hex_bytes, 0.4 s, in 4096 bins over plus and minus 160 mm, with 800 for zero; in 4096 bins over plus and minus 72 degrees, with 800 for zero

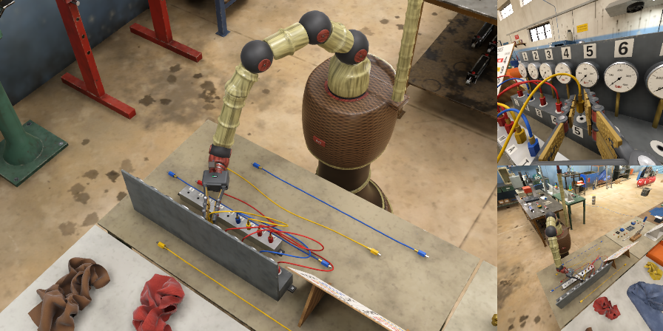R -227 1673 1202, -11 13 -99, -99 2 11, 17. Base. Camera 1792, -4 76 65, 100 6 0

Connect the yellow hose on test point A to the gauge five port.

7DB7EE84F7F780A7FBFFF800800800
